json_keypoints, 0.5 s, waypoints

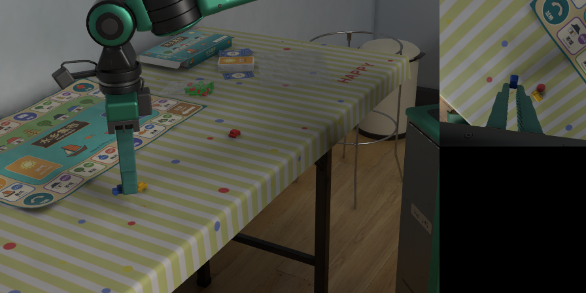R 181 760 45, 0 1 -100, 100 -6 0, 14. Camera -877 813 611, 88 -17 -44, -21 -98 -4
{"arm": {"points": [180.5, 758.9, 164.7, 163.8, 761.1, 44.7, 197.5, 759.0, 44.7]}}

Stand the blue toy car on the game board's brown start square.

{"arm": {"points": [184.0, 758.2, 181.3, 173.2, 759.4, 61.3, 194.5, 757.9, 61.3]}}
